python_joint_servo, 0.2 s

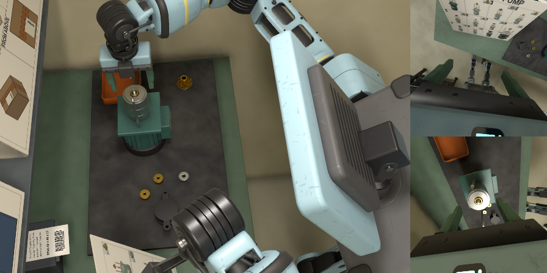R joints -14 120 50 85 -69 95 -63, 510 -460 254, -1 0 -100, -99 15 1, 77. L joints 161 23 -86 78 127 -115 65, 442 121 460, 0 0 -100, 0 -100 0, 110. Torso joints 375. Base. Camera 488 421 1337, -9 -54 -84, -98 22 -4
right.servo_j([-0.242, 2.096, 0.873, 1.484, -1.197, 1.651, -1.103])
right.gripper.move(0.077)
left.servo_j([2.815, 0.403, -1.506, 1.359, 2.209, -2.016, 1.131])
left.gripper.move(0.110)
torso.move(0.375)
base.move(0.000, 0.000, 0.000)

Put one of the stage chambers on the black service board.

right.servo_j([-0.272, 2.079, 0.851, 1.517, -1.215, 1.594, -1.092])
left.servo_j([2.815, 0.402, -1.506, 1.358, 2.209, -2.016, 1.131])
